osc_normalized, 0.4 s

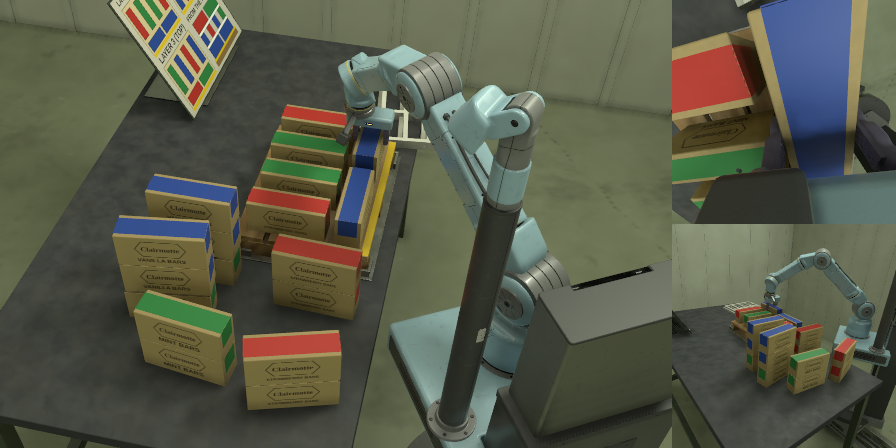R 657 114 865, 15 -9 -98, -50 -86 1, 57. Base. Camera -735 663 2072, 66 -24 -71, -31 -95 3

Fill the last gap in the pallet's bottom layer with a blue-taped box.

[0.001, -0.001, -0.014, 0.000, 0.000, 0.000, -0.31, 0.000, 0.000, 0.000]
